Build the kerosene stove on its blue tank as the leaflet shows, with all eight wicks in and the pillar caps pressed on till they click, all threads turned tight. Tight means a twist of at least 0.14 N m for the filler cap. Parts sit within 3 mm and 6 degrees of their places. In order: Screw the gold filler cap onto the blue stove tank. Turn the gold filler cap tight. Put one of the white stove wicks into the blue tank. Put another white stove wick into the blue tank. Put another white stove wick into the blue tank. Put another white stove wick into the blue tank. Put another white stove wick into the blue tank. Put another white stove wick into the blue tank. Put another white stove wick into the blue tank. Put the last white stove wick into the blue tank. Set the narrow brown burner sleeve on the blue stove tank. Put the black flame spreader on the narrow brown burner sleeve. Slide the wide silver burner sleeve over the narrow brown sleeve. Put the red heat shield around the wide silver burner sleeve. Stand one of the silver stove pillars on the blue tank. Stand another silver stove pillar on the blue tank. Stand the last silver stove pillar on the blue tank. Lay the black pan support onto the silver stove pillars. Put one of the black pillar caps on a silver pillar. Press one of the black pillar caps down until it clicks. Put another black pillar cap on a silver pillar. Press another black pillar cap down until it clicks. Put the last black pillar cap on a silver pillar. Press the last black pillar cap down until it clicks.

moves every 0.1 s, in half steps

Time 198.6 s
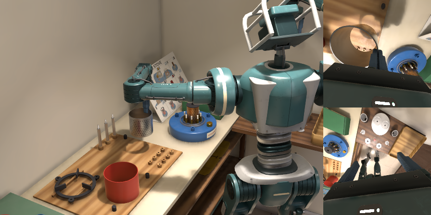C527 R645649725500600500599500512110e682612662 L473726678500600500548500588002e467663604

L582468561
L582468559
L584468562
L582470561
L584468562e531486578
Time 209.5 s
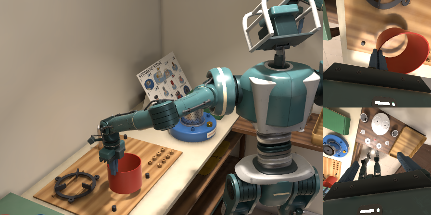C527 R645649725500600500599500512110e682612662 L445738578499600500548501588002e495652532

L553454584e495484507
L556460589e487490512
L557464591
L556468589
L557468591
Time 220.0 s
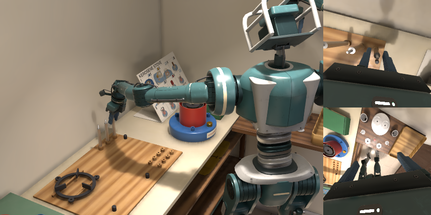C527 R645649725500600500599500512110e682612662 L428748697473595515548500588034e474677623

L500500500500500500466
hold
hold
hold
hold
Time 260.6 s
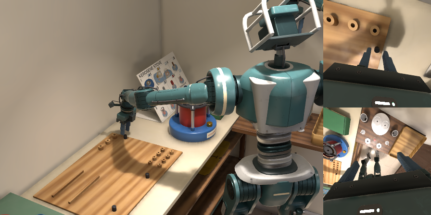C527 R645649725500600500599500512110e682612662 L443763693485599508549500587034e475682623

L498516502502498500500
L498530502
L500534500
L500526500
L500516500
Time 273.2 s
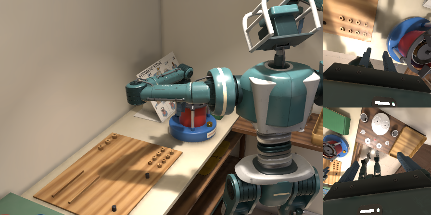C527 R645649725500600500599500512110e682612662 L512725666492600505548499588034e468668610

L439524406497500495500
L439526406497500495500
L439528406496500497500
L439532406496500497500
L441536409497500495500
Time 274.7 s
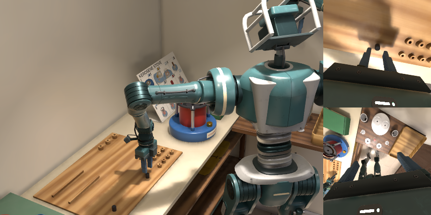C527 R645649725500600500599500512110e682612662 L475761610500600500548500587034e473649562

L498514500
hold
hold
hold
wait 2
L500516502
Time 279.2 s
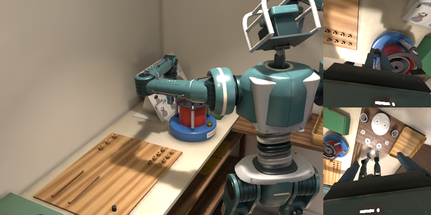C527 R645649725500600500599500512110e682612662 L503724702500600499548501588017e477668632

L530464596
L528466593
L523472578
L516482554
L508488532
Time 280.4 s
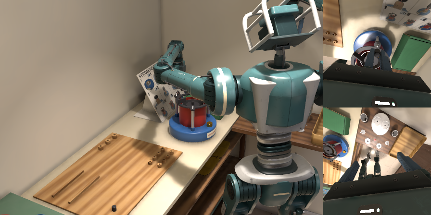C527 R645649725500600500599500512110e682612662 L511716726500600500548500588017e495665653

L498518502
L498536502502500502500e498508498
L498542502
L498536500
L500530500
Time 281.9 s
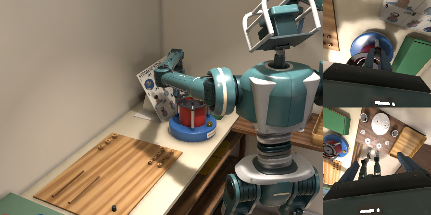C527 R645649725500600500599500512110e682612662 L510727726499600500548500588017e495669653

hold
hold
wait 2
L500496500
L500486500
L500478500
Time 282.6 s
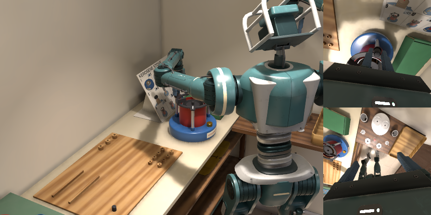C527 R645649725500600500599500512110e682612662 L510726727499600501548500588025e495669653

L500478502
L500484502
hold
hold
hold
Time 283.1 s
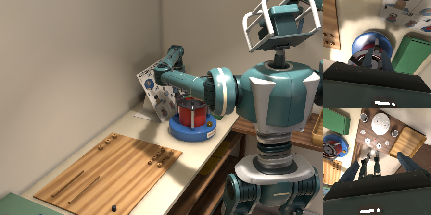C527 R645649725500600500599500512110e682612662 L510722727499600501548500588025e495667653

L500500500500500500475
hold
hold
hold
hold
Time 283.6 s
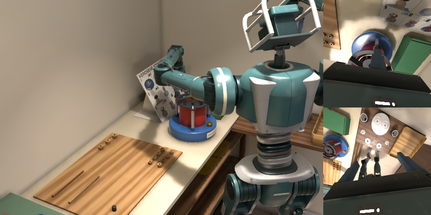C527 R645649725500600500599500512110e682612662 L510722727499600501548500588000e495667653

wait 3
L500502500
L500506500
L500510500
L500512500
L500516500
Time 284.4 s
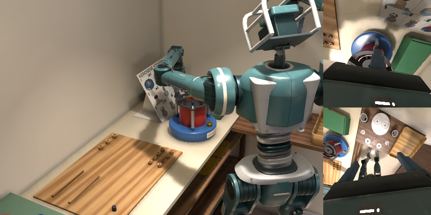C527 R645649725500600500599500512110e682612662 L510723727499600501548500588000e495668653

L500520500
L498526500
L498530500
L498532498
hold
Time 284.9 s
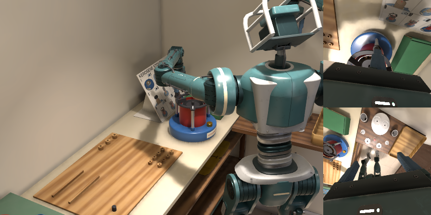C527 R645649725500600500599500512110e682612662 L511723727500600502548499588000e496668653

hold
L498524500
L498512500
L498502500
L498494500
L498492500
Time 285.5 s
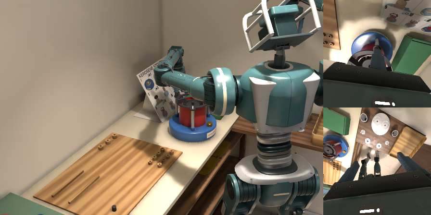C527 R645649725500600500599500512110e682612662 L510723727499600500548500588000e496668653

hold
hold
L500500500
L500498498500500500534
L496486489
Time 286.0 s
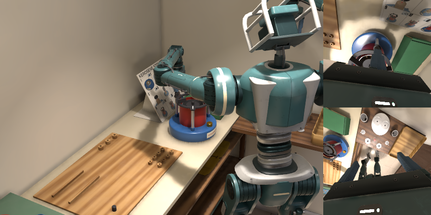C527 R645649725500600500599500512110e682612662 L510722726499600500548500588003e495668653

L491474474
L478480445e448488453
L467496418e432494431
L462514403e428504412
L461526398e435508407
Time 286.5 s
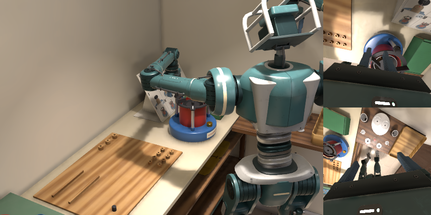C527 R645649725500600500599500512110e682612662 L503720708499600501548499588034e481666639

L461530398
L460530396
L462530396
L461530398
L461530398
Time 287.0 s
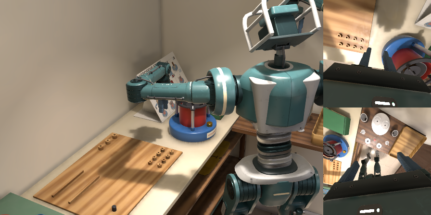C527 R645649725500600500599500512110e682612662 L492728680499600501548500588034e469667612

L459530398
L461528398
L461528398
L461530400498500498500
L461530400
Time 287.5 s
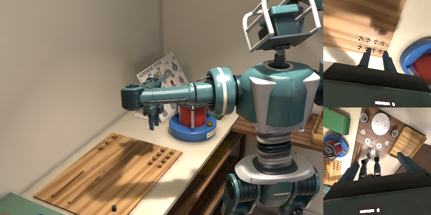C527 R645649725500600500599500512110e682612662 L481736654500600501548499588034e466661585

L461528398e516470409
L462528396e523472415
L463528399e528470422
L461530398e530470431
L461528398
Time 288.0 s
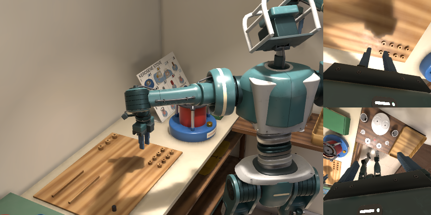C527 R645649725500600500599500512110e682613662 L471743626500600501548500588034e472653562

L461528398
L462530396498500500500
L461528398e532480453
L459528398e531486457
L461530398e527490465
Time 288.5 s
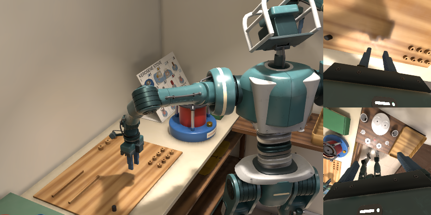C527 R645649725500600500599500512110e682612662 L460751599500600500548500588034e481646549

L463530399e525496468
L463528401
L461528398
L461528398
L463528401
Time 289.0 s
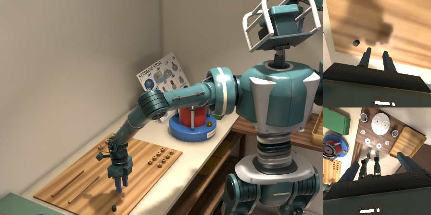C527 R645649725500600500599500512110e682612662 L449759572500600500548500588034e487647541

L465524409
L473518431500502500500
L483512454
L491508476
L496504489
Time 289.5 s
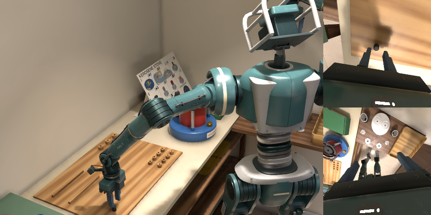C527 R645649725500600500599500512110e682612662 L444763559500600501548500588034e490652537

hold
L500500498
hold
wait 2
L493514503498500498500
L491530504
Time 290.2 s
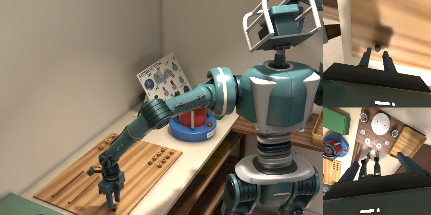C527 R645649725500600500599500512110e682612662 L443765558500600500548500588034e489654538

L491532504
L496526499
L500518498
L502510500
L500504500
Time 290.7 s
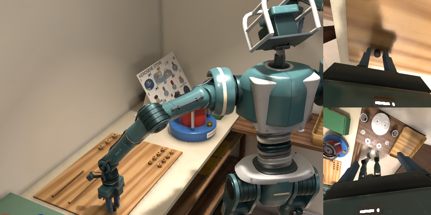C527 R645649725500600500599500512110e682612662 L442770558501600500548500588034e487658540

hold
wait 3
L500500500500500500466
hold
hold
hold
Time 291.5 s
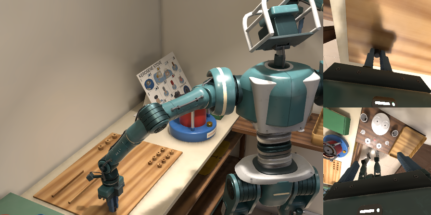C527 R645649725500600500599500512110e682612662 L442770558501600500548500588017e487658540

hold
hold
L501488504
L506470509
L518454524e512462492
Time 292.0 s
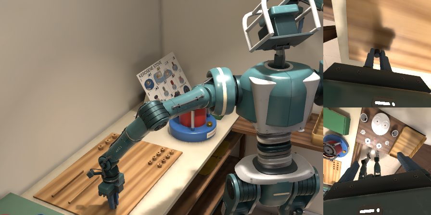C527 R645649725500600500599500512110e682612662 L443766560500600499548500588017e487656539

L533444549e513448495
L545444570
L553450582
L556456589
L559460591
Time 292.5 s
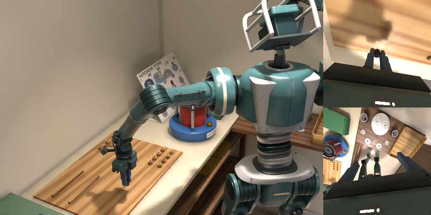C527 R645649725500600500599500512110e682612662 L456752580500600499548501587017e488642541

L559464591502498500500e493482515
L559464591e491492515
L557466591e484500519
L559468591e477508524
L561468594e471514531
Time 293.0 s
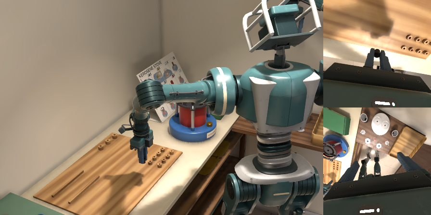C527 R645649725500600500599500512110e682612662 L473743604500600500548500588017e484640546

L559470593e466522538
L559470593e460530545
L559470593e458536555
L559470593e456542565
L561472594
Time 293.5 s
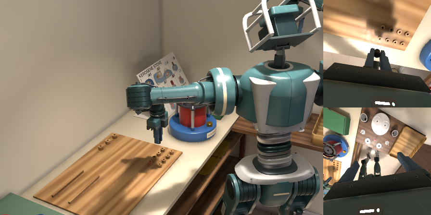C527 R645649725500600500599500512110e682612662 L489735629500600500548500588017e474649560

L561472594502500500500
L563472594
L560470596
L559470593500500500500
L561470594
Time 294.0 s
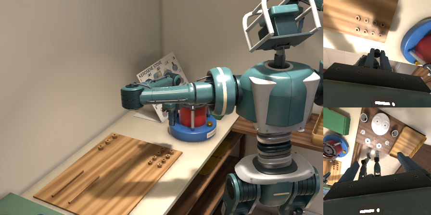C527 R645649725500600500599500512110e682612662 L505727653500600500548500588017e466662587

L561472594
L563472594
L561470594
L559470591e533512613
L558472589502500502500
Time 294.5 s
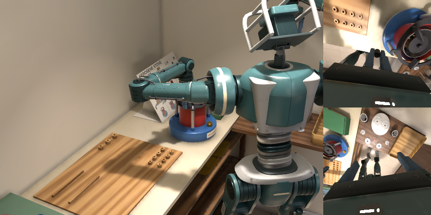C527 R645649725500600500599500512110e682612662 L522719678500600500548500588017e471670619

L550476575
L535484552
L520490531
L511496516
L505498507
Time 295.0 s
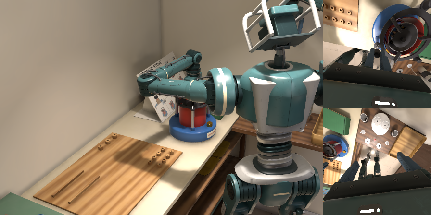C527 R645649725500600500599500512110e682612662 L529716689499600500548500588017e479670634

L502500502
hold
hold
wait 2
L500518498500500498500
L498536498498500498500
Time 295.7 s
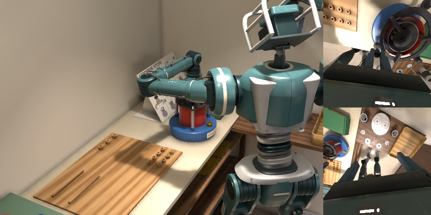C527 R645649725500600500599500512110e682612662 L529719688500600500548500588017e479671634

L498540498498500498500
L500534500
L500530500
L500526500
L500516500
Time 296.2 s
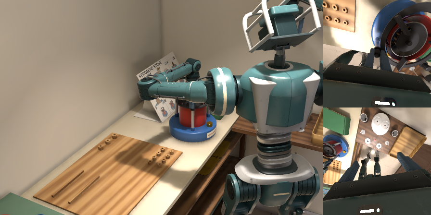C527 R645649725500600500599500512110e682612662 L529726688501600499548500588017e479674633

hold
hold
L500500500
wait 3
L500500500500500500510
L500500500500500500508
hold
hold
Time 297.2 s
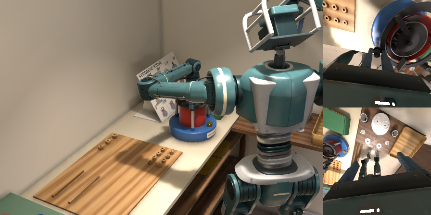C527 R645649725500600500599500512110e682612662 L529727688501600500548500588025e479675633

L500498500
L500490500
L500482500
L500478500
L502482500
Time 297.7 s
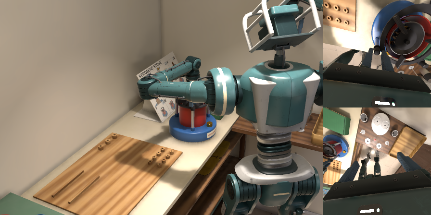C527 R645649725500600500599500512110e682612662 L529723688501600500548500588025e479674633

hold
L500498500
hold
hold
L500500500500500500475
hold
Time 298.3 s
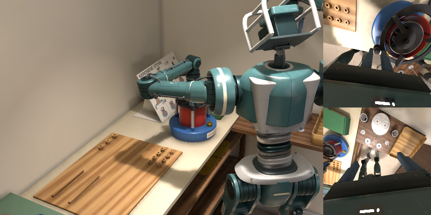C527 R645649725500600500599500512110e682612662 L529722688501600500548500588018e479673633

hold
hold
hold
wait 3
L500502500
L500504500
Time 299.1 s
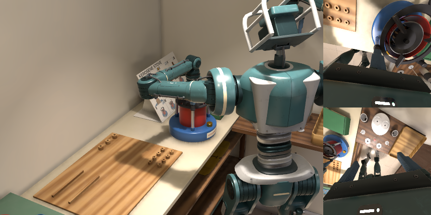C527 R645649725500600500599500512110e682612662 L529722688501600500548500588000e479673633

L500508500
L500512500
L500518500
L500522500
L500526498
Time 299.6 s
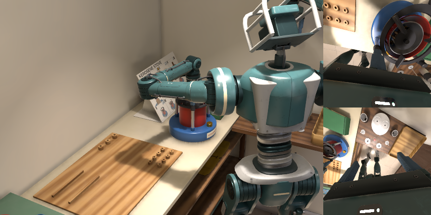C527 R645649725500600500599500512110e682612662 L529723689501600501548499588000e479674633

L498532498
L498536498
hold
hold
L498526498
L498516498
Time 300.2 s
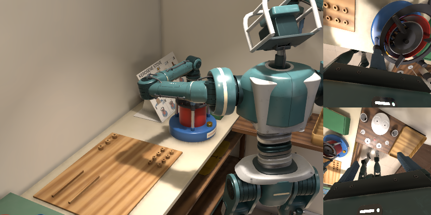C527 R645649725500600500599500512110e682612662 L530723689501600501548499588000e479674633

L498506498
L498496498
L500494498
hold
hold
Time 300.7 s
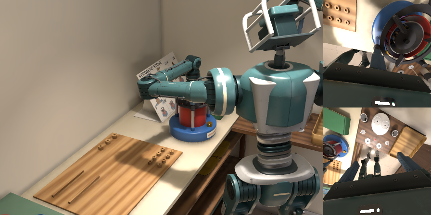C527 R645649725500600500599500512110e682612662 L529722688501600499548500588000e479674633

hold
L500482500500500500540
L502460498500500500540
L512436490500500500540
L522424480500500500540
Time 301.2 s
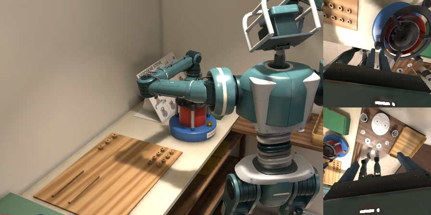C527 R645649725500600500599500512110e682612662 L530715687501600500548500588017e479671634

L533420470500500500533e502464511
L540430465e502458511
L533448470e506462511
L522468480e503474507
L510484490
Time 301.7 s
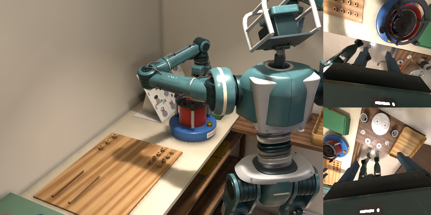C527 R645649725500600500599500512110e682612662 L538698680501600500548500588050e480662637

L505492495
hold
hold
hold
hold
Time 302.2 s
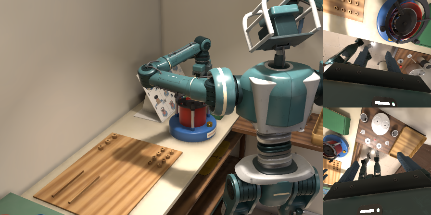C527 R645649725500600500599500512110e682612662 L539697679501600500548500588050e480661637

hold
hold
hold
hold
hold
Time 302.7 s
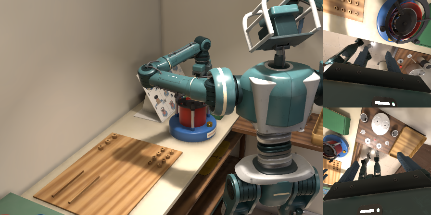C527 R645649725500600500599500512110e682612662 L539697679501600500548500588050e480661637

done
